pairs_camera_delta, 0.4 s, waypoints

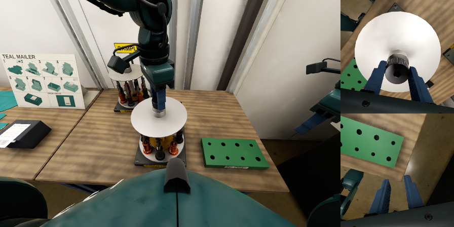R 379 38 318, 0 69 72, 88 -34 32, 26. L -36 -38 346, 0 70 72, -44 -64 62, 39. Base. Camera 484, 0 -69 -72

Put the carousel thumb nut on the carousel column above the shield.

R: position x=+0 y=+0 z=+0 | L: position x=+0 y=+3 z=+3 rotation rx=+0.0 ry=+0.0 rz=+0.0 grip=-39
